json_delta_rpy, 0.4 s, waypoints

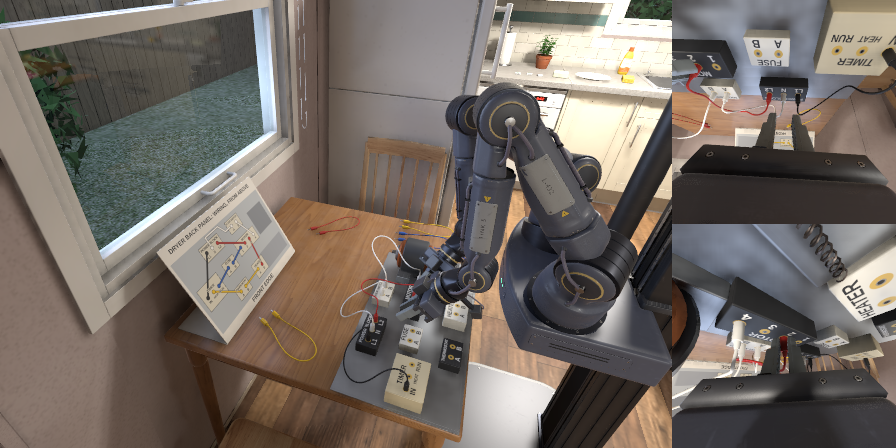R 379 58 61, 46 49 -74, -74 68 0, 10. L 392 226 142, 60 -5 -80, 7 100 0, 22. Base. Camera 322 904 837, 29 -78 -56, -93 -36 2

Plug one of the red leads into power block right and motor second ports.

{"right": {"position": {"x": -0.1, "y": -0.2, "z": 0.4}, "rotation": {"roll": -0.6, "pitch": 0.3, "yaw": 0.0}, "grip": 0.20}, "left": {"position": {"x": -0.4, "y": -0.4, "z": 0.8}}, "base": {"forward": -0.1, "left": 0.0, "turn_left": 0.0}}
